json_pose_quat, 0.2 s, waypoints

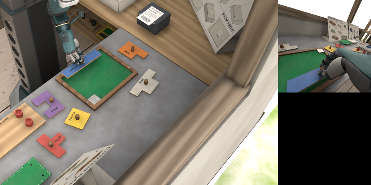R 358 -50 70, 37 29 -88, 69 -72 6, 10, tips 15 34 125, 24 59 126, 7 59 126. Base. Camera 1255 -688 1311, -39 45 -80, 69 72 7
{"arm": {"position": [0.358, -0.050, 0.070], "rotation": [0.064, -0.897, -0.370, -0.234], "gripper": 0.010, "thumb": [0.015, 0.034, 0.125], "index": [0.024, 0.059, 0.126], "middle": [0.007, 0.059, 0.126]}, "base": [0.000, 0.000, 0.000]}

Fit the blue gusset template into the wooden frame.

{"arm": {"position": [0.356, -0.055, 0.058], "rotation": [0.059, -0.897, -0.376, -0.225], "gripper": 0.000, "thumb": [0.015, 0.041, 0.122], "index": [0.023, 0.056, 0.125], "middle": [0.006, 0.054, 0.124]}}
